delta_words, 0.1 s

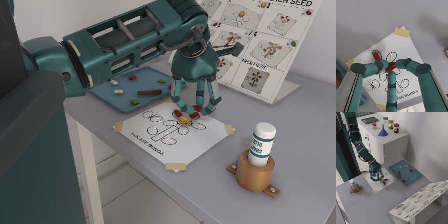R 79 302 527, 16 98 15, -26 19 -95, 18, tips 0 -17 152, 15 9 152, -16 9 152. Base. Camera 366, 2 52 85, 100 -3 0

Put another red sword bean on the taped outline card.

R right 6 down 22 away 5 tipnear 6 tipleft 6 close 15t500505498i494496498m505497498 B500500500
